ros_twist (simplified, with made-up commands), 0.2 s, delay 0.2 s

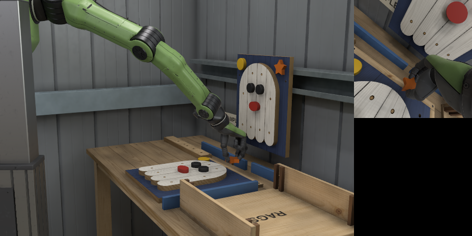R 58 -758 68, -3 -5 -100, 49 -87 2, 26, tips 16 25 124, 25 68 125, 6 65 126, -10 43 56. Base. Camera -1381 -568 486, 98 0 -19, 0 -100 0

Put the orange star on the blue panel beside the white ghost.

twist: {linear: {x: -0.137, y: 0.004, z: 0.011}, angular: {x: 0.03, y: -0.09, z: -0.11}}
gripper: {position: 0.011}
thumb: {thumb_x: 0.000, thumb_y: 0.000, thumb_z: 0.000}
index: {index_x: 0.000, index_y: 0.000, index_z: 0.000}
middle: {middle_x: 0.000, middle_y: 0.000, middle_z: 0.000}
ring: {ring_x: 0.000, ring_y: 0.000, ring_z: 0.000}
cmd_vel: {linear: {x: 0.000, y: 0.000}, angular: {z: 0.00}}
